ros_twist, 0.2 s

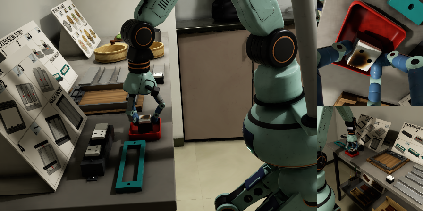R 376 162 45, 6 0 -100, 100 1 6, 30, tips 0 -36 146, 6 15 141, -7 15 141. Base. Camera 272 1210 510, 4 -93 -38, -100 -1 -9

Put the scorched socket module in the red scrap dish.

twist: {linear: {x: 0.003, y: 0.001, z: -0.034}, angular: {x: -0.02, y: -0.05, z: 0.00}}
gripper: {position: 0.015}
thumb: {thumb_x: 0.000, thumb_y: 0.000, thumb_z: 0.000}
index: {index_x: 0.000, index_y: 0.000, index_z: 0.000}
middle: {middle_x: 0.000, middle_y: 0.000, middle_z: 0.000}
cmd_vel: {linear: {x: 0.000, y: 0.000}, angular: {z: 0.00}}
